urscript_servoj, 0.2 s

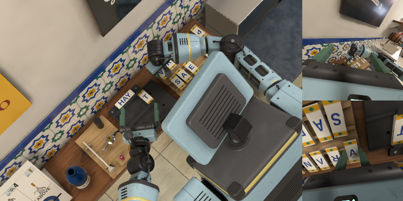R joints 110 15 -81 64 -99 94 -131, 615 -103 30, -1 0 -100, 2 100 0, 34. L joints 34 128 19 140 0 -7 -38, 429 153 405, 72 -68 -12, -68 -73 10, 110. Torso joints 408. Base. Camera -101 394 1887, 33 -18 -93, -72 -69 -12
servoj([1.9150, 0.2671, -1.4217, 1.1202, -1.7215, 1.6340, -2.2857]) # right
rq_move(177) # right
servoj([0.6013, 2.2268, 0.3378, 2.4354, -0.0049, -0.1230, -0.6651]) # left
rq_move(0) # left
set_torso([0.408])
set_base([0.000, 0.000, 0.0000])

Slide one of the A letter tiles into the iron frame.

servoj([1.9375, 0.2701, -1.4091, 1.1329, -1.7113, 1.6575, -2.2070]) # right
rq_move(200) # right
set_base([0.000, 0.000, -0.0001])
